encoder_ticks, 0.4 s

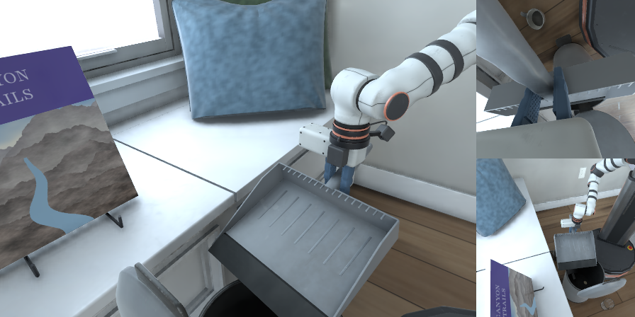R joints -39 34 109 28 -67 -19, 196 -336 544, 1 1 -100, -51 86 0, 24. Torso joints 645. Camera 471 133 925, -13 -86 -50, -98 17 -5
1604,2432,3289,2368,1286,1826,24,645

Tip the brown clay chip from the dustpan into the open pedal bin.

1656,2398,3314,2329,1158,1829,0,645
